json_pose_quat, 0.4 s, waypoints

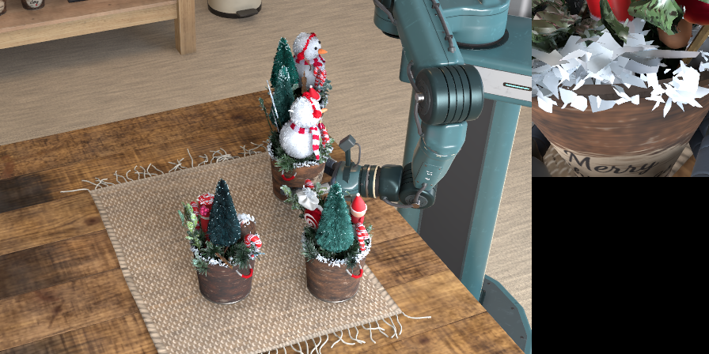R 311 -238 63, 9 -99 -12, -100 -9 0, 85, tips 0 -50 122, 10 50 124, -10 48 124. Camera 1567 178 1021, -76 -29 -59, -36 93 2
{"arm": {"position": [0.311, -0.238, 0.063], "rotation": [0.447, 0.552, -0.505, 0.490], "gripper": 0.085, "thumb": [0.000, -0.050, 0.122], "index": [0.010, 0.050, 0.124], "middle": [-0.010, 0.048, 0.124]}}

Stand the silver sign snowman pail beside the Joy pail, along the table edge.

{"arm": {"position": [0.256, -0.175, 0.056], "rotation": [0.436, 0.563, -0.492, 0.501], "gripper": 0.070, "thumb": [0.000, -0.019, 0.121], "index": [0.010, 0.023, 0.124], "middle": [-0.010, 0.021, 0.122]}}
